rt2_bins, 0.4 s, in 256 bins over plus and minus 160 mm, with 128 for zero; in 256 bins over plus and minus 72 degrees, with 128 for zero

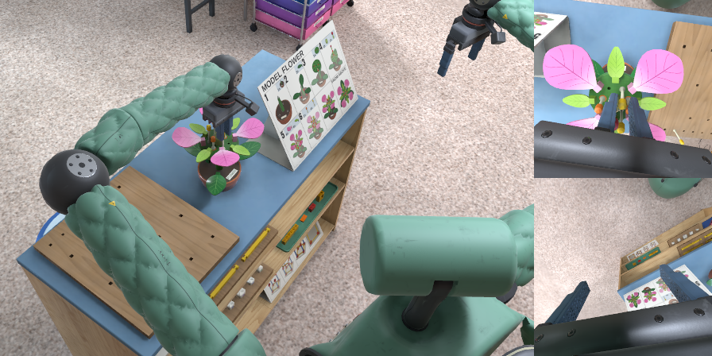R 494 -650 429, 0 0 -100, 0 100 0, 110. L 785 -125 224, 0 1 -100, -19 98 1, 18. Camera -77 450 1293, 48 -42 -77, -60 -80 5

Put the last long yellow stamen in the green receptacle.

0 128 128 128 128 128 128 0 131 135 180 128 128 131 213
